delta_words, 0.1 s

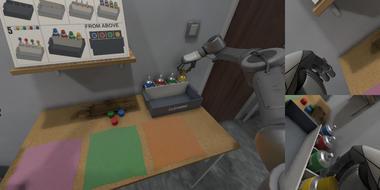R 290 366 733, -5 95 32, -100 -5 -1, 29, tips 15 29 133, 25 73 136, 6 74 136, -12 67 131. L -496 296 230, -13 99 -6, 40 -1 -92, 69, tips 12 -8 134, 25 -93 135, 6 -93 135, -11 -94 131. Base. Head -15 38. Camera 545, 0 62 79, 100 0 0

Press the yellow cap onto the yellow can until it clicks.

R up 4 tipaway 0 close 15t504535486i497476492m501487495r500501500 L right 0 tipaway 0 open 1t500500500i500500500m500500500r500500500 B500500500
